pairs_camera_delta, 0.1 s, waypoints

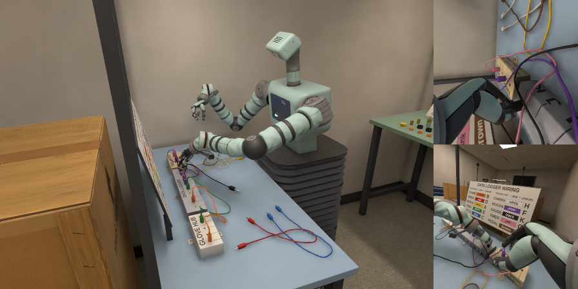R -88 -138 1519, 22 94 -26, -84 5 -54, 14, tips 13 21 105, 13 58 105, 6 36 63. L -175 97 1392, -56 82 11, 35 35 -87, 3, tips 12 -28 104, 13 -50 105, 5 -37 54. Base. Camera 1535, -5 -91 -40

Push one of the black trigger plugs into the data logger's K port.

R: position x=+0 y=+0 z=-1 rotation rx=+0.8 ry=-0.3 rz=+0.0 grip=+1 thumb thumb_x=+0 thumb_y=-1 thumb_z=-1 index index_x=+0 index_y=+1 index_z=+0 middle middle_x=+0 middle_y=+0 middle_z=+0 | L: position x=+1 y=+5 z=+1 rotation rx=+0.1 ry=-0.7 rz=-0.4 grip=-3 thumb thumb_x=+2 thumb_y=-18 thumb_z=-7 index index_x=+3 index_y=+19 index_z=-8 middle middle_x=+0 middle_y=-1 middle_z=-1 | base forward=+0 left=-1 turn_left=+0.0
